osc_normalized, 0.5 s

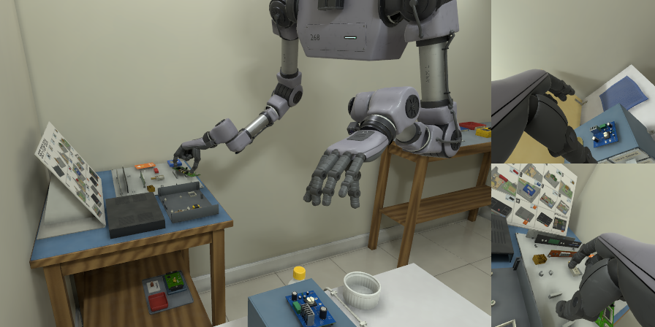R 308 -481 90, 26 -19 -95, 48 -82 30, 34, tips 15 13 125, 24 82 126, 5 44 75, -11 40 66, -27 38 60. L 437 314 293, 35 14 -93, -94 10 -34, 96, tips 15 12 123, 26 -105 124, 5 -106 125, -16 -106 122, -40 -102 103. Base. Camera 915 654 566, -59 -73 -34, -78 62 1

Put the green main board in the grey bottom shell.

[-0.389, -0.577, -0.083, 0.269, -0.019, -0.349, 0.31, 0.001, -0.014, -0.001, 0.000, 0.006, -0.001, 0.000, 0.001, -0.001, 0.000, -0.004, 0.001, 0.000, 0.000, -0.005, 0.000, 0.000, 0.000, 0.000, 0.000, 0.000, -1.00, 0.000, 0.000, 0.000, 0.000, 0.000, 0.000, 0.000, 0.000, 0.000, 0.000, 0.000, 0.000, 0.000, 0.000, 0.000, 0.000, 0.000, 0.000]
